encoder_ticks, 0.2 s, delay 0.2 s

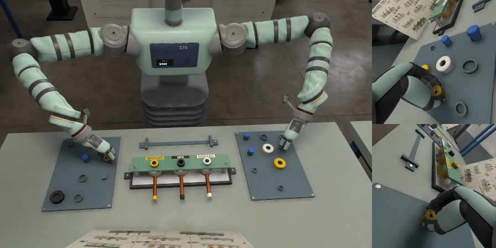R joints 77 89 -76 113 123 -46 -18, 477 -253 20, 0 0 -100, 48 88 0, 18, tips 13 23 104, 21 54 106, 5 55 105. L joints 68 107 -77 114 123 -35 -16, 458 386 19, 0 0 -100, -82 58 0, 18, tips 13 -24 104, 20 -53 105, 5 -54 104. Torso joints 196. Base. Camera 988 -31 771, -65 7 -75, 7 100 2
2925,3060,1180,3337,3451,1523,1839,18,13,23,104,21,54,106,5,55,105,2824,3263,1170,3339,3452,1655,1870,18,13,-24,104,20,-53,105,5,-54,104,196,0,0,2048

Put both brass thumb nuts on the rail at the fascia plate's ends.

2937,3062,1205,3319,3531,1457,1780,3,14,36,101,19,46,104,5,49,103,2839,3282,1181,3364,3389,1645,1984,3,14,-39,100,19,-45,102,4,-48,102,196,0,0,2048
